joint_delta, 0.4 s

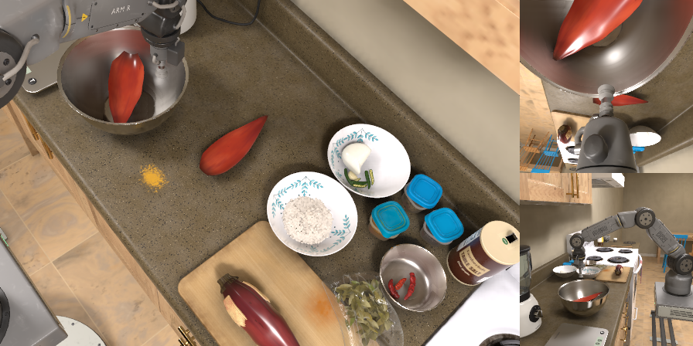R joints -23 37 -8 79 4 68 78, 582 166 1075, -4 -2 -100, 89 45 -5, 40. Torso joints 554. Camera 229 -375 1839, 41 29 -86, 75 -65 14

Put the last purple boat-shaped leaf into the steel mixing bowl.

R578532465457527501510500
